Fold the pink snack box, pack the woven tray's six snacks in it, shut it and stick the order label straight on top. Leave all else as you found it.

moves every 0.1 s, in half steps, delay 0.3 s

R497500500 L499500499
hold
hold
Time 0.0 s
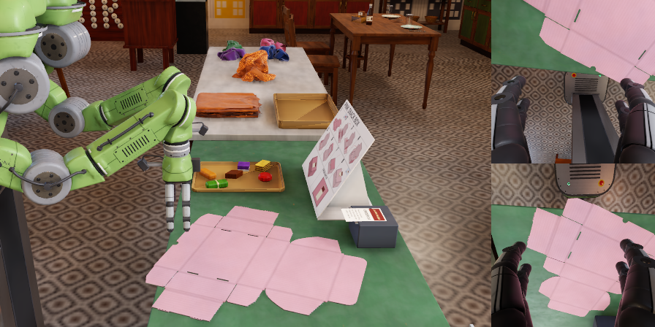C522 R461648534500600500489500599126t518426647i518574647m482574647r482426647e396613504 L451648593500600500511500401126t518574647i518426647m482426647r482574647e379611600

R499498499 L499498501
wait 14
R505498494 L504502504500496497500t500499500i500501500m500501500r500499500
R541488468500504494500t500506500i500494500m500494500r500506500 L541512530498480493500t500494500i500506500m500506500r500494500
R582482439500506489500t500512500i500489500m500489500r500511500 L581524560497464486500t500488500i500512500m500512500r500488500
R601500425503508497500t500511500i500489500m500489500r500511500 L604532579497454483500t500489500i500511500m500512500r500488500e572542508
R601518422505506510500t500509499i500489499m500489499r500510499 L612534583498450482500t500491500i500511500m500511500r500489500
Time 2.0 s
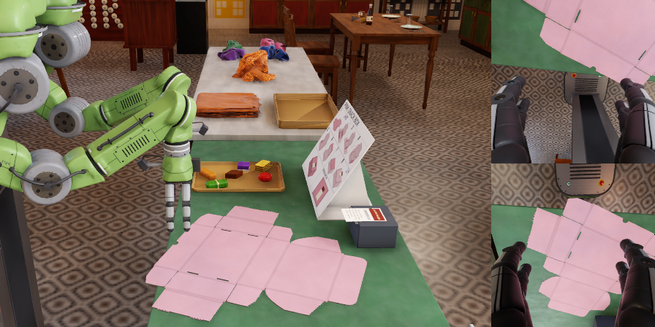C522 R462647533500600500489500599126t518426647i518573647m482573647r482427647e397613504 L452649594501600500513500401126t518573647i518427647m482427647r482573647e381613599

R596498418500500508500t500506500i500489500m500489500r500511500 L610534581497450480500t500494500i500511500m500511500r500489500
R588466421496492499500t500505500i500489500m500489500r500511500 L603528577498450479500t500495500i500511500m500511500r500489500
R552464447496492496500t500505500i500488500m500488500r500512500 L573524563499446480500t500495500i500511500m500511500r500489500
R515482478t500507500i500489498m500489498r500511498 L541516544498442482500t500493500i500511498m500511497r500489497
Rt500508500i500489493m500489493r500511493 L505510524498438484500t500492500i500511493m500511493r500489493
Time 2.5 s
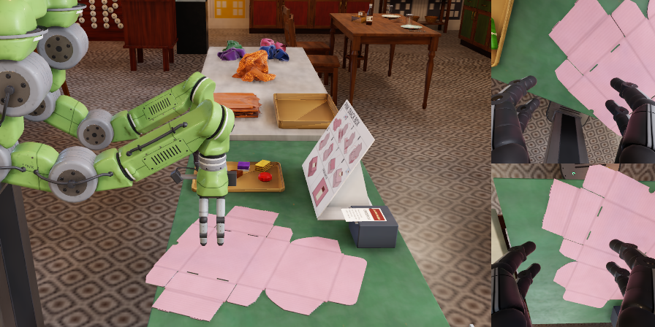C522 R487646514498600502493498600098t518442647i518555647m482555647r482444647e417608504 L480657614514599499551492414097t518558647i518445647m482445647r482555647e400623603

Rt500509500i500488487m500488487r500512487 L482506510497434486500t500491500i500512488m500512487r500488487
Rt500509497i500488486m500488486r500512486 L470506502495432490500t500491497i500512486m500512487r500488487
Rt500509494i500489491m500489491r500511491 L472506501495432490500t500491493i500511490m500511490r500489490
Rt500509491i500489496m500489496r500511496 L473508502497434492500t500492490i500510495m500511496r500489496
Rt500510488i500490499m500490499r500510499 L473508502496434493500t500490488i500510499m500509499r500490499
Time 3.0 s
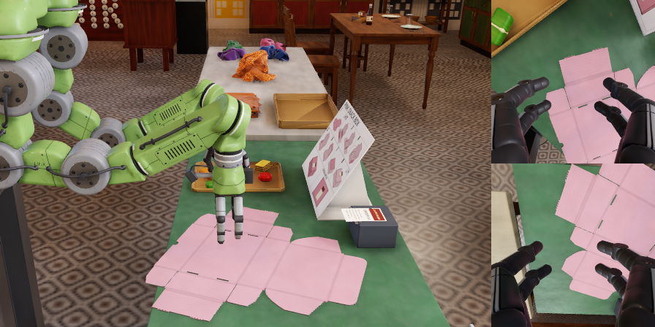C522 R491643509500600500490500599067t518453647i518536637m482536637r482464637e419606503 L485661622525596508587482453067t518546647i518464638m482464637r482536637e398629603

Rt500511489i500494499m500494499r500506499 L472506504494432492500t500489490i500505500m500505500r500495500
R497498500t500509493i500495499m500495499r500505499 L472504504494432492500t500491494i500505500m500505500r500496500
Rt500507498 L470506502496434493500t500493498m500503500
Rt500505500i500498500m500498500r500502500 L472506504496434493500t500493500r500498500
Rt500504500 L473506502494432492500t500497499i500502499m500502499r500498499
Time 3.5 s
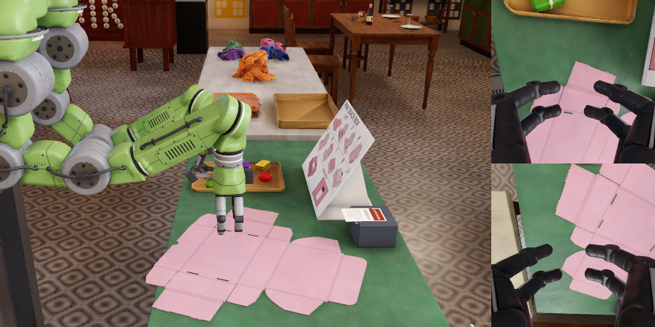C522 R491643509500600500490500599036t518470632i518522631m482522631r482478631e419606503 L479663623524595519596473511037t518530632i518477631m482477631r482522631e392633601

Rt500504500i500499500m500499500r500501500 L477502501494432492500t500494497i500508496m500508496r500491496
Rt500505498i500495498m500495498r500505498 L490484496490434496500t500497500i500501500m500500499r500499500
Rt500501500i500499500m500499500r500501500 L505466489483436501500t500497500i500504499m500504499r500496499
Rt500501500i500501500m500501500r500499500 L518452484477436501500t500500501i500496502m500496502r500504502
Ri500503501m500503501 L523446481476436502500
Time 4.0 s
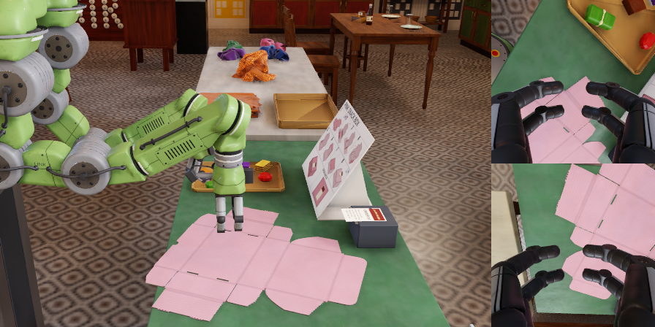C522 R491643509500600500490500599026t518478631i518520630m482520630r482480630e419606503 L472664624517595527570469565022t518521629i518483629m482484629r482516629e392633601

L523444481475438504500
L522442479475438504500
L519442480476438502500
L518446481477442501500
L511466488484462499500
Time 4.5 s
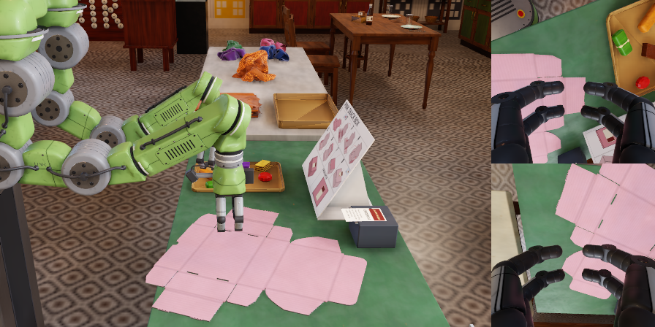C522 R492643509500600500490500599024t518480630i518520630m482520630r482480630e419606503 L477652619503599513523487596024t518520630i518480630m482481630r482519630e406619603

hold
hold
hold
hold
hold
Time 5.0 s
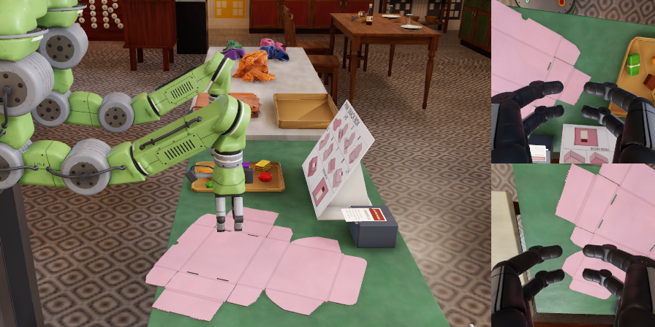C522 R491643509500600500490500599025t518480630i518520630m482520630r482480630e419606503 L480643616501600500489500599024t518520630i518480630m482480630r482520631e409609604

L496498499
R497498500 L494498500
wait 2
R497498500
hold
B499503497
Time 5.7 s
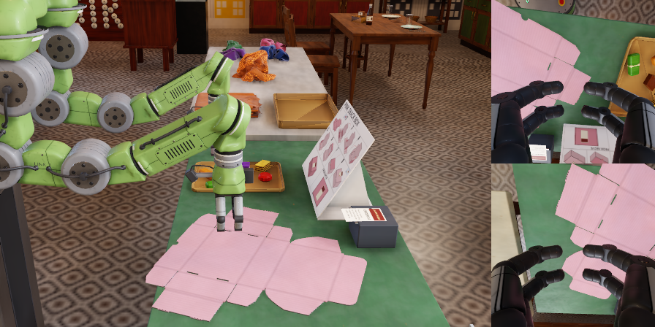C522 R491643509500600500490500599025t518480630i518520630m482520630r482480630e419606503 L480643616501600500490500599024t518520630i518480630m482480630r482520631e408609604

B498511487
B496524473
L496498504499500501500 B494537460
B493547449
B492555440
B492560434
B491562432
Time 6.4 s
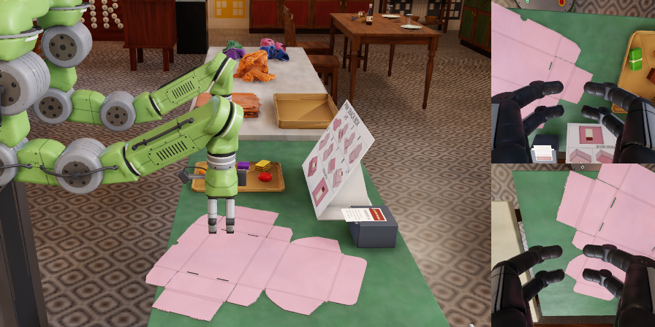C522 R485643508499600501498499600025t518480630i518520630m482520630r482480630e410606512 L482643615500600500498500600024t518520630i518480630m482480630r482520631e411608613

L501500499 B492560434
B492555439
B493548447
B494538458
B496527471
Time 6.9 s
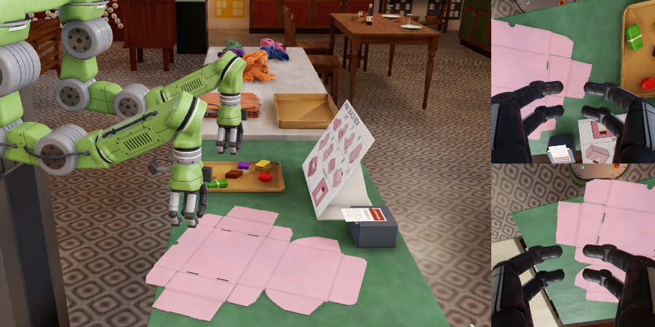C522 R466643513500600500522500598025t518480630i518520630m482520630r482480630e395606532 L489643618500600500521500598024t518520630i518480630m482480630r482520631e419608630

B498513485
hold
hold
hold
hold
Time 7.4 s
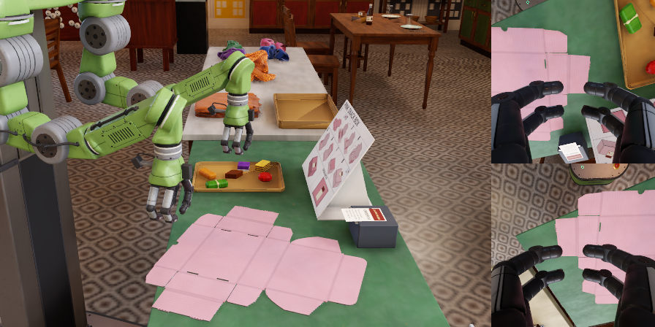C522 R458643517500600500533500595025t518480630i518520630m482520630r482480630e390606541 L493643619500600500532501595024t518520630i518480630m482480630r482520631e423608637

hold
hold
hold
hold
R497500497
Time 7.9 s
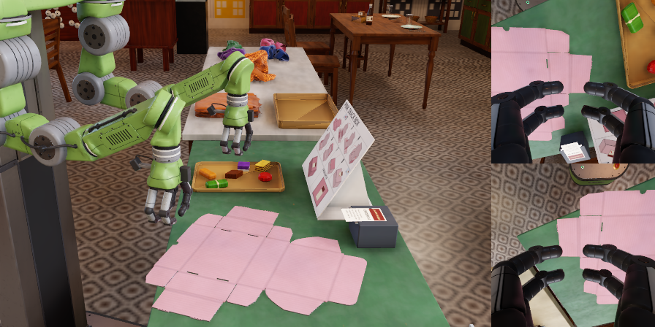C522 R458643516500600500532500595025t518480630i518520630m482520630r482480630e390606541 L492643617500600500532500595024t518520630i518480630m482480630r482520631e423608637

hold
R497500500 L497500500
R499512501e503514500 L497512503e501514499
R499528501e503530500 L499530501e503530500
R499542501e503544500 L499544501e503544500
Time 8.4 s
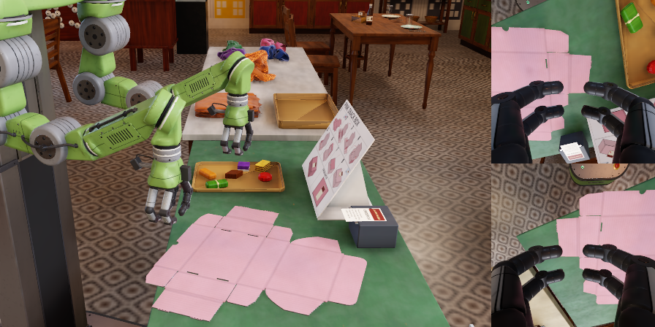C522 R458643515500600500532500595025t518480630i518520630m482520630r482480630e390606541 L493643617500600500532500595024t518520630i518480630m482480630r482520631e423608637

R499544501e501546499 L500544500e503546500
R499538501e501540499 L497536500e501540499
R497522500e501524499 L497520500e501524499
hold
hold
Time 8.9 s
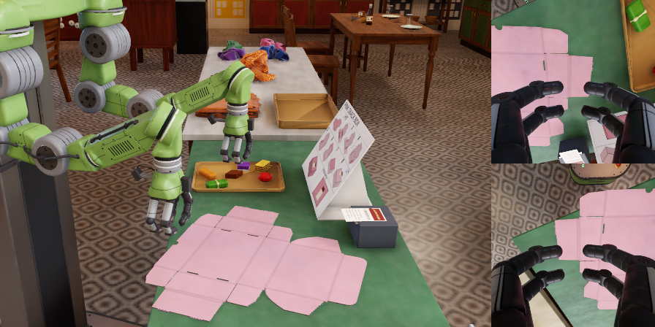C522 R458652516500600500532500595025t518480630i518520630m482520630r482480630e390616541 L493652618500600500532500595024t518520630i518480630m482480630r482520631e423618637

hold
hold
R503504500 L504504498
R527528495503500500500e504502498 L527528489497500500500e525516494
R556554490506500497500e514494494 L550554479493500502500e546528489
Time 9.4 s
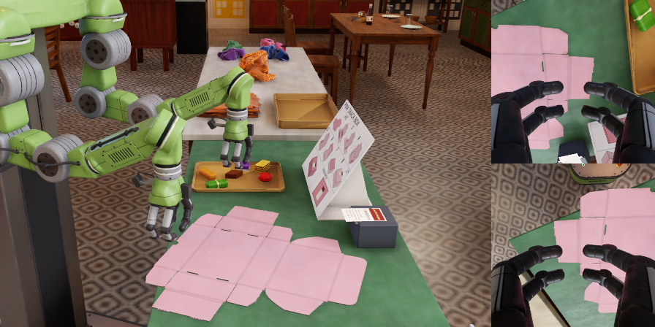C522 R458654516500600500532500595025t518480630i518520630m482520630r482480630e390617541 L492653617500600500532500595024t518520630i518480630m482480630r482520631e423619637

R573570486508500497500 L566570471492500503500
R577572485508500497500 L570572469493500502500
R573570484507500496500 L570572469492500500500
R570568484507500493500 L566570471490500499500
R569568485507500493500 L564568473490498499500
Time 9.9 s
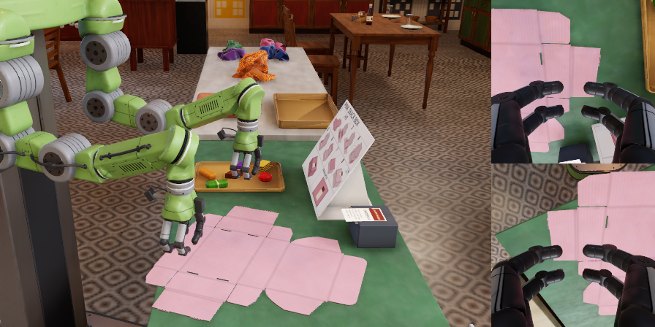C522 R470665514500600505532496595025t518480630i518520630m482520630r482480630e401618537 L503665613497600496532505595024t518520630i518480630m482480630r482520631e435625634

R569568485507500493500 L566568471490498499500
R572570485507500493500 L567570470490500499500
R567568487507502493500 L561570470491500497500
R547560497 L537560475
R519548509 L508548480
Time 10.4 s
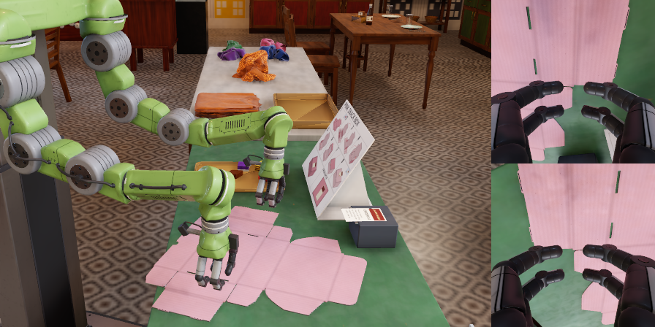C522 R488683510502599512532488594025t518480630i518520630m482520630r482480630e417620530 L521683605494599489532512594024t518520630i518480630m482480630r482520631e451627630

R502532513 L493532488e501498493
R496518510 L491518492e503494494
R497508506 L496506496499500499500e506494497
L496506499
Rt500500501r500500501 Lt500500501
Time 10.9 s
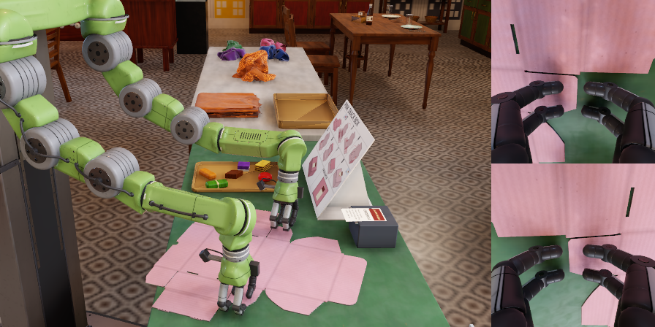C522 R497696510504599514532485593025t518480630i518520630m482520630r482480630e423620529 L527696599495599486532514594024t518520630i518480630m482480630r482519630e456624628

Lr500501501
hold
R500502506r500499501 L497502497
R502500510 L496500493r500502501
R503500514r500499501 L493500488
R503498517t500499501 L492500485t500501501r500501501
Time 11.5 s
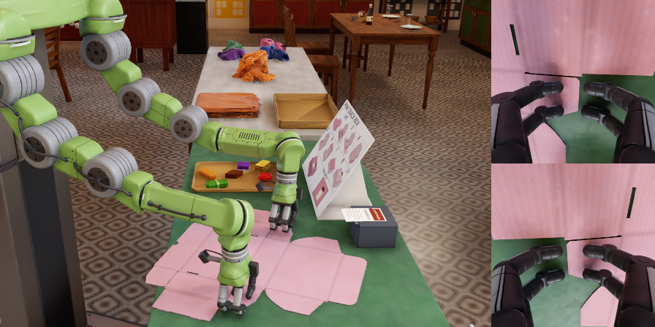C522 R497697511505599514532485594024t518481630i518520630m482520630r482481630e423620529 L527697599496599486532514594024t518520630i518480630m482480630r482519630e456624628

R500490514 L493490488
R499480513t500501501 L491480489t500499501
R500472511 L493472490
R500466514t500504499r500504499 L491468489t500495499r500497499
R502464518t500506498r500505498 L491464483t500494498r500495498
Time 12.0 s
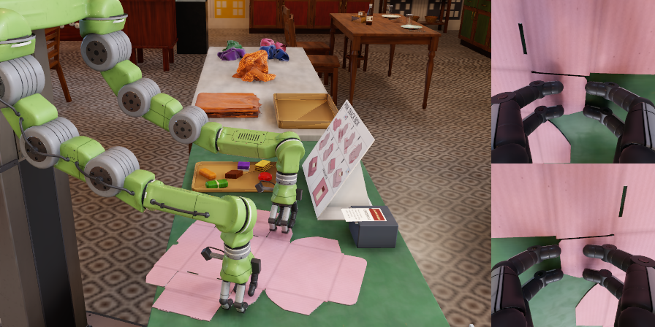C522 R498696513505599513532486594028t518477632i518520630m482520630r482477632e423620530 L527695597496599486532514594027t518523632i518480630m482480630r482523632e455624627

R504464523t500507497r500506498 L488464478t500493497
R505464530r500506497 L485464472t500492496r500493497
R508468535t500506497i500498499m500498499 L485468467t500494497i500503499m500502499r500494497
R510474539t500506497i500494498m500494498r500507497 L483476462t500494497i500506498m500505498r500493497
R510480542 L482482461t500496499
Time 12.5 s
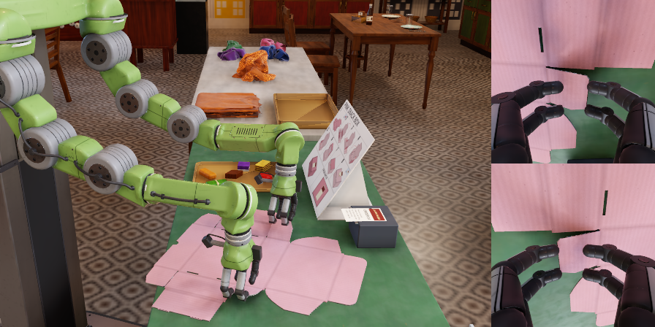C522 R499687515505599513532486594028t518476632i518520630m482520630r482477632e422618532 L526686594496599486532514594028t518524632i518480630m482480630r482524632e454623626

R511486544 L482488458t500497500
R511494544t500503500i500498499m500498499r500504499 L480494457t500498501i500502499m500503499r500497500
R510510542r500502500 L482510455497500500500m500501500
R508524538501500499500t500499502i500501500m500501500r500500501 L480526454496498499500i500499500m500499500r500500501
R507526534503500497500i500502501m500502501r500497503 L480538454493498493500t500503504i500497501m500498501r500503503
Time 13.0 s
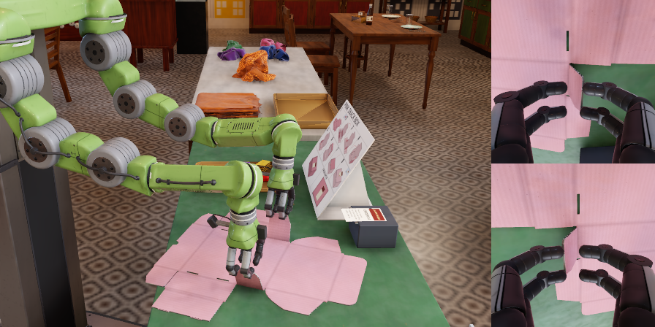C522 R502679524505599513532486594016t518483628i518515629m482515629r482484628e424616536 L523679585496599486532514594016t518517628i518485629m482485629r482516627e453621621

R505526527501500496500t500495505i500503501m500503501r500495504 L480548454491498492500t500505505m500497501
R502524518501500496500t500494506i500503501m500503501r500493505 L486546457489498495500t500505503i500495502m500495502r500506504
R505504513t500496503i500504502m500504502r500494504 L486542462490500499500
R497500509501500496500r500495503 L486538474t500503501r500503501
R496498507t500498501r500498501 L488536483t500502501
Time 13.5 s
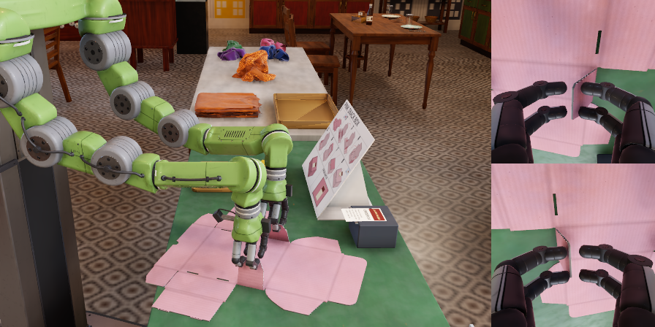C522 R505683533507599514532485594017t518483629i518516629m482516629r482484628e424619539 L519686573500598481531518593018t518518630i518484629m482484629r482516629e449627618

L491522492t500501501
R500500506 L496504499
R505514515503500497500 L499478507500500500500
R508530529504502493500 L503454517503500500500
R510548536504502493500 L508440529504500501500t500500501
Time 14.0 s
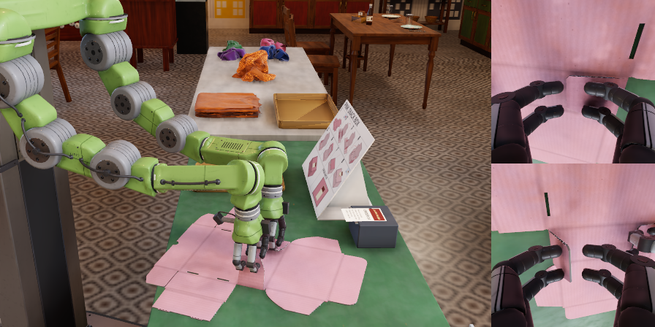C522 R505683534510598514531483593025t518479631i518519631m482519631r482480631e423620540 L517694568500598478531521593024t518521630i518480630m482480630r482520631e448628617

R507556537t500501500 L508448538506500503500
R504538523501500499500t500501500 L511464541507500504500t500499500
R500510508501500499500 L513482539509502505500t500499499
R496476493 L511494535507502507500
R492452482500500500500 L510502534506502505500
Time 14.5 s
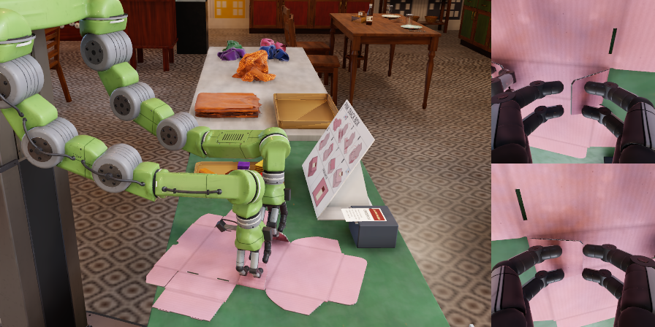C522 R508693542513598517532480593024t518480631i518520631m482520631r482480631e424624542 L519683574499598481531518593025t518521632i518480630m482480630r482520631e449625619

R489440473497500503500 L504502523
R486448465495500506500
R483466462495498509500
R485482461497498509500
R486494462499498510500
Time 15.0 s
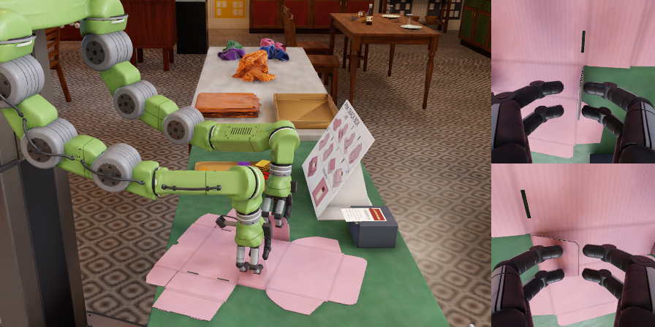C522 R507685538512598516532481593024t518480631i518520631m482520631r482480631e423621541 L521683581495599486532515594024t518520631i518480630m482480630r482520631e452623620

R488500466
R491502480499500504500
hold
hold
hold
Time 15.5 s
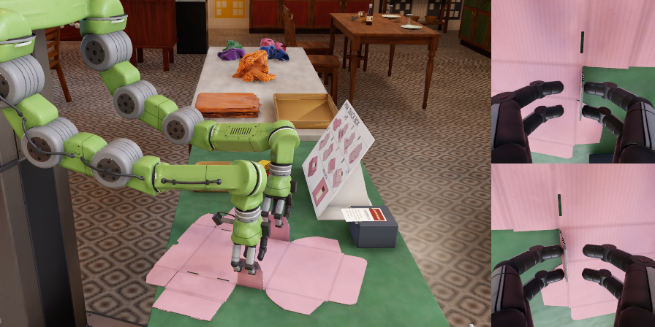C522 R504682529505599514532485594024t518480631i518520631m482520631r482480631e424618537 L521683581495599486532515594024t518520631i518480630m482480630r482520631e452623620

R492498503 L492498503
R461498513 L461498513
R424500525 L426498526
R402502529 L405500537
R399502520 L407502544
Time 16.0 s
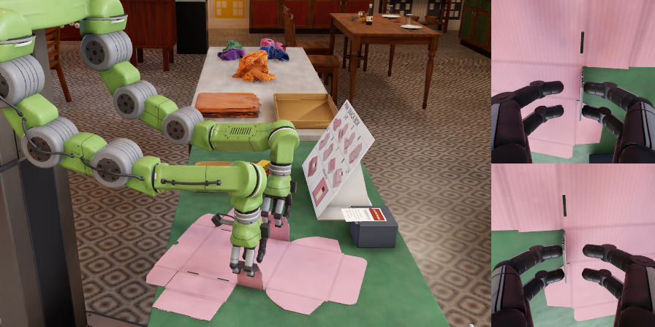C522 R502682529505599514532485594024t518480631i518520631m482520631r482480631e422620538 L520683582495599486532515594024t518520631i518480630m482480630r482520631e450625621

R401512506 L418512555
R404520492 L430520566
R406524483 L434524570
R405524482 L433524571
R402522485 L432522573
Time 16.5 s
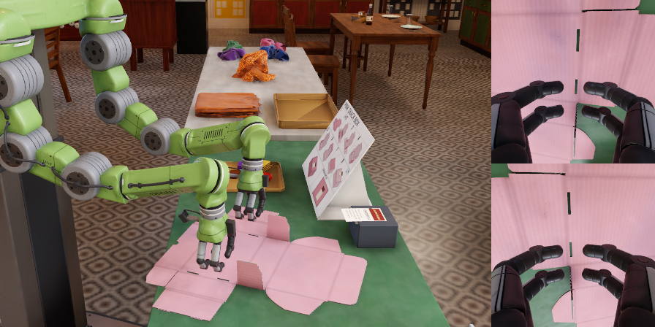C522 R478684533506599514532485594024t518480631i518520631m482520631r482480631e398632542 L499684593496599485532515594024t518520631i518480630m482480630r482520631e429637631

R399520485 L430522574
R400522483e420496518 L432522573e458512518
R409524486 L436524566
R443530496 L456530538
R480534506 L479536508
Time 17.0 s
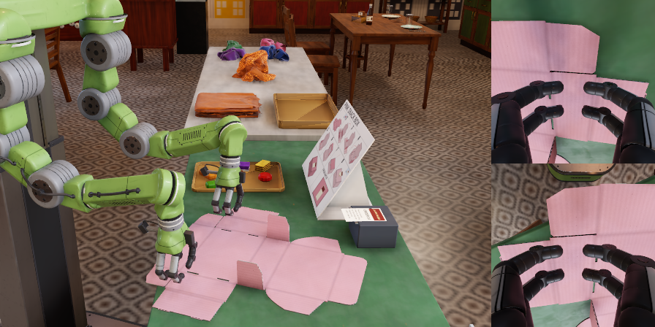C522 R454689528506599514532485594024t518480631i518520631m482520631r482480631e376636546 L482690611496599485532515594024t518520631i518480630m482480630r482520631e410643641

R502526513 L497526489
R506516514 L497516486
R506504517 L492504485
R502498518 L488500483
R500490514 L490490488
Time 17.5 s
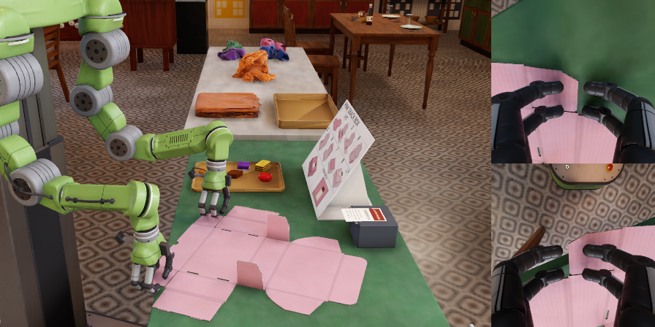C522 R445696529505599514532485594024t518480631i518520631m482520631r482480631e370637548 L475696617495599486532515594024t518520630i518480630m482480630r482520630e403646643

R500480511 L493482490
R503472511r500503499 L495472490
R503468514t500505498 L495468487t500495498r500495498
R503466517t500506497r500505498 L492464482t500494498r500494498
R504464523t500507497r500507498 L489464479t500493498r500493498
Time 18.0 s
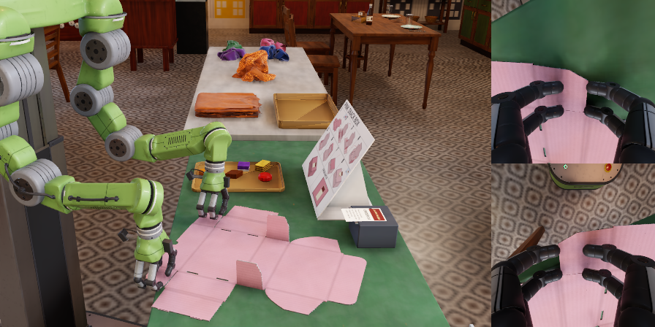C522 R446694531505599513532486594028t518476632i518520631m482520631r482476632e370636549 L474694614496599486532514594028t518524632i518480630m482480630r482524632e403645642

R507466528t500508497 L488466472t500492497r500492497
R507470534t500509497r500508498 L486470468t500491497r500492497
R510474539t500509497r500508498 L483474462t500491497r500491497
R510482542t500508498 L483480459t500492498
R511488544 L483488457t500495500
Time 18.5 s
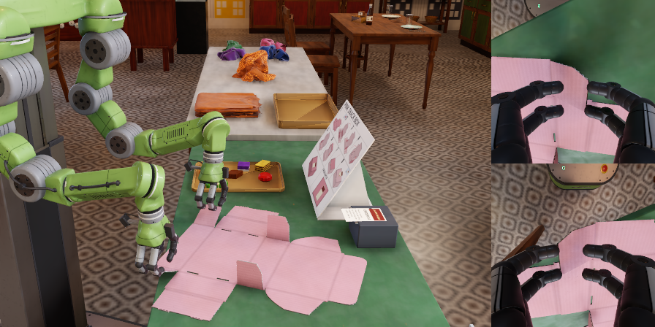C522 R447685535505599513532486594027t518477631i518520631m482520631r482477631e371633549 L473685611496599487532514594027t518523631i518480630m482480630r482523631e405642641

R510494542t500502501r500500502 L483494457r500499502
R510510539503500500500t500499502r500498503 L482510455497498500500t500501503r500502504
R510524536t500497503r500496504 L482526455t500503504r500504505
R508528532503500497500t500495505r500493505 L482538455493500499500t500506506r500507506
R505528527t500492507r500490507 L482548455492500500500t500509508r500511508
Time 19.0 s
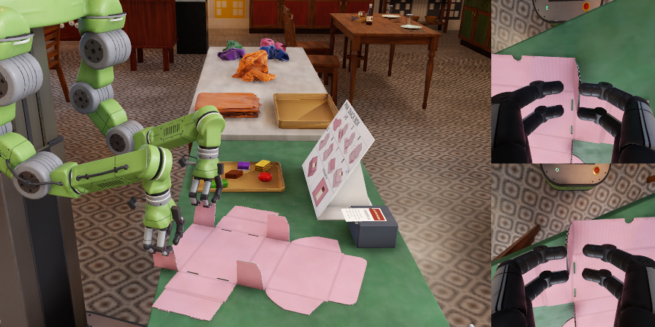C522 R451679545505599513532486594018t518486627i518520631m482520631r482486627e373633549 L469679601496599486532514594017t518513626i518480630m482480630r482513626e405642640

R505520518t500493505r500490506 L489538456490498499500t500506503r500506502
R505502513503500497500t500496502r500497501 L486540462492498500500r500502499
R499500510t500498500r500500499 L488540472t500503500
R497500506 L490536482
R499500504 L494522492
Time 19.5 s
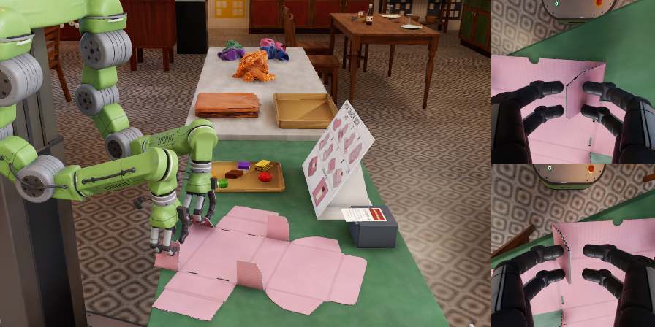C522 R453683551506599514531484594024t518480632i518520631m482520631r482479632e373635550 L466688589497598481531519593024t518520632i518480630m482480630r482520632e404647639

R502502504501500499500t500500499r500501499 L497504500t500499500
R505514515503500497500t500501499 L500480508
R509528528504502496500r500501499 L503454517501500499500
R510546536504502496500 L508442527504500498500
R508556535504500496500t500501500 L510448536506500500500
